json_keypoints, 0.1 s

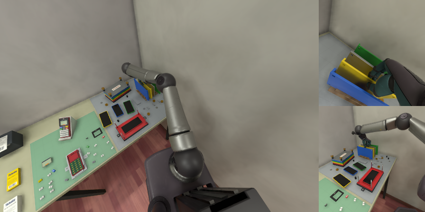R 747 60 971, 0 0 -100, 39 -92 0, 0, tips 15 39 124, 23 54 125, 6 54 125, -10 40 63, -21 39 57. Base. Camera 15 133 1599, 58 -17 -80, -28 -96 0
{"arm": {"points": [747.1, 60.7, 1091.1, 742.9, 69.8, 971.0, 750.9, 50.9, 971.1], "thumb": [15.2, 38.6, 123.5], "index": [23.3, 53.8, 125.0], "middle": [6.1, 54.4, 125.0], "ring": [-9.7, 40.3, 63.4], "little": [-20.8, 39.0, 57.1]}, "base": [0.0, 0.0, 0.000]}

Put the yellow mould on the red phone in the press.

{"arm": {"points": [747.2, 60.8, 1101.6, 743.1, 69.8, 981.5, 750.9, 51.4, 981.6], "thumb": [17.1, 53.6, 117.8], "index": [21.5, 46.6, 121.9], "middle": [6.1, 47.1, 121.2], "ring": [-9.8, 40.4, 61.4], "little": [-19.9, 39.0, 54.4]}}
